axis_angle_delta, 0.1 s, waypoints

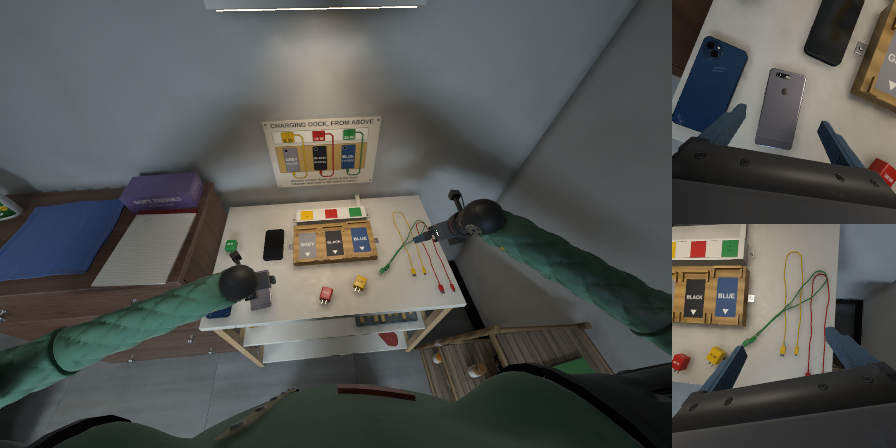R 567 -364 999, 45 12 -88, 25 -97 0, 110. L 516 212 872, 42 7 -91, 16 -99 0, 100. Base. Head -6 50. Camera 135 -10 1611, 64 -7 -77, -10 -99 0

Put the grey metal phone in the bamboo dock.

right position: 0.0 0.0 0.0; rotation: 0.10 -0.92 0.38 0.8
left position: 0.6 0.5 -3.6; rotation: -0.41 -0.22 -0.89 0.7; gripper: 8.8
base: 0.0 0.0 0.0
head: 0.3 -0.8
